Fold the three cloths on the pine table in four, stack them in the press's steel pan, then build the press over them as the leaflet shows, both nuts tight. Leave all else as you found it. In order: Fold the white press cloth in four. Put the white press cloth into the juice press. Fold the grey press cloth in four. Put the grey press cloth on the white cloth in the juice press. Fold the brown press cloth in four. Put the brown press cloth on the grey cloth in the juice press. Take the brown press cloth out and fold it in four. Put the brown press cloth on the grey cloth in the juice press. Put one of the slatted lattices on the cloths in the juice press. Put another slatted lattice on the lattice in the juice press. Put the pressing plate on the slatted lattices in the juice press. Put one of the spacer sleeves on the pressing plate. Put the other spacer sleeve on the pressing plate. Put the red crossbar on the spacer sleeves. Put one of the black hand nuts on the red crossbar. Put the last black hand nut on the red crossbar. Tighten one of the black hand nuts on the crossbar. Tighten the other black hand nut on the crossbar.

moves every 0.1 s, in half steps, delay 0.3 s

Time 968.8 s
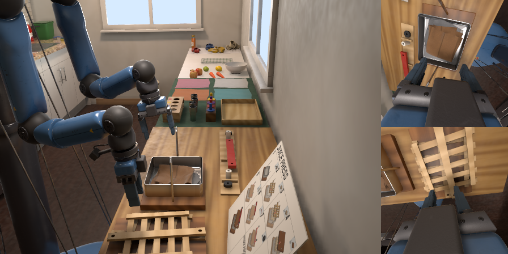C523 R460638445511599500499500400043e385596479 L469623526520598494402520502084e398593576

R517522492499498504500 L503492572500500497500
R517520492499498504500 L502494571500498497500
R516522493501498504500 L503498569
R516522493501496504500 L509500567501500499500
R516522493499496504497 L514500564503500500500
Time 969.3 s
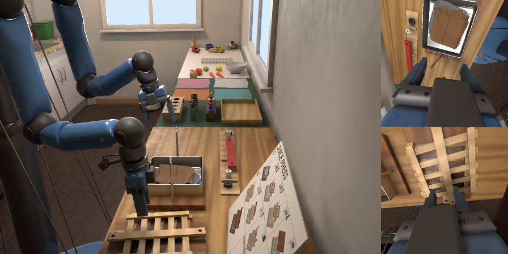C523 R465644442507600500502499400043e390595477 L470620543523597493403523502084e392595584

R516520493499496504500 L523500561
R514520495501496504500 L529502561504500501500
R513520496500498503500 L531502561
R510522499499498504500 L529502559503500503500
R506520500 L525508551504500504500
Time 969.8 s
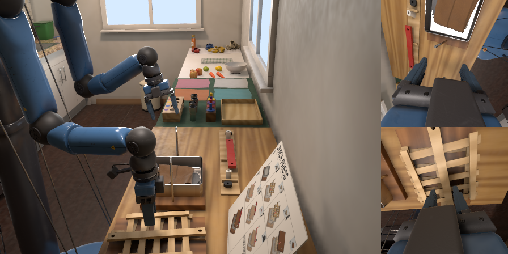C523 R469650441503600500505500400039e395594474 L473620559523597494403523502084e390595587

R504518499 L522512546506498503500
R503514500500500500497 L516510537506498503500
R500510500500500500497 L511508526
L505504511
R499502501501500499497
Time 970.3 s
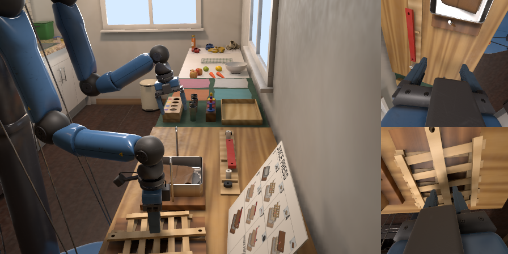C523 R472656440500600500506500400040e399593473 L481622576520598498402520503084e396595588

R500500500 L500498500501500501500
R500500500500500500500
L500500500
hold
hold
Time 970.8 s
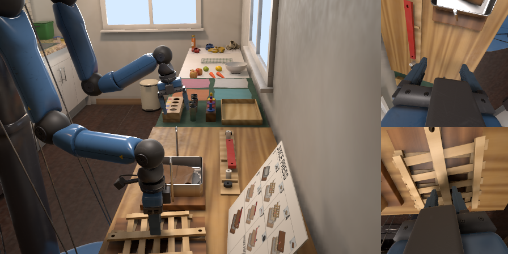C523 R472657440500600500506500400037e399593473 L482622578519598499402519503084e397594588

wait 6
R499502499
R499506499
R500512500
R500514500
R500516500
